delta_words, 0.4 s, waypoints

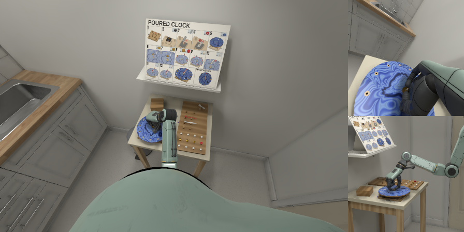R -139 781 502, -4 100 3, -74 -4 67, 5, tips 20 38 129, 25 71 131, 8 54 76, -14 51 68. Base. Head -17 53. Camera 822, 0 80 61, 100 0 0

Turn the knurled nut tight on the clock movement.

R right 3 down 1 cw 29 close 4t504522488i504480487m500500500r499501500 B500500500 E500500
